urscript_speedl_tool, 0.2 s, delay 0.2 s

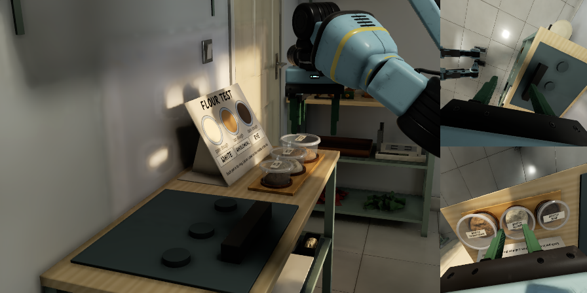R 249 378 1558, 0 100 0, -41 0 -91, 37. L 180 247 944, 0 100 0, -98 0 21, 66. Base. Camera 1370, -1 28 96, 100 3 0

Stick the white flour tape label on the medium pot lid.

speedl(in_tool([0.000, 0.000, 0.000, 0.00, 0.00, 0.00]), a=5) # right
rq_move(169) # right
speedl(in_tool([0.000, 0.000, 0.000, 0.00, 0.00, 0.00]), a=5) # left
rq_move(102) # left
set_base([0.000, 0.000, 0.00])
